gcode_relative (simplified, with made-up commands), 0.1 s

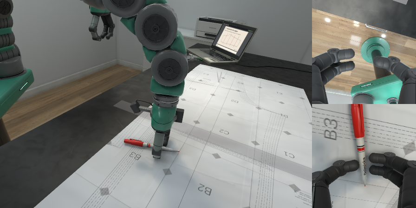R 695 -402 -1, 1 -1 -100, 37 93 0, 15, tips 0 -17 129, 12 16 130, -12 16 130. L 533 -2 188, 0 0 -100, -44 -90 0, 29, tips 0 24 129, 12 -23 130, -12 -23 130. Camera 585 -760 356, 20 84 -50, 98 -18 9

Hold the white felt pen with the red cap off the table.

T1 G91 G1 X0.0 Y0.0 Z0.0 A0.0 B0.0 C0.0 S8.9
T1 M100 (thumb) 0.0 1.1 0.1
T1 M100 (index) 0.0 -1.1 -0.1
T1 M100 (middle) 0.0 -2.4 0.0
T2 G91 G1 X0.0 Y0.0 Z0.0 A0.0 B0.0 C0.0 S29.4
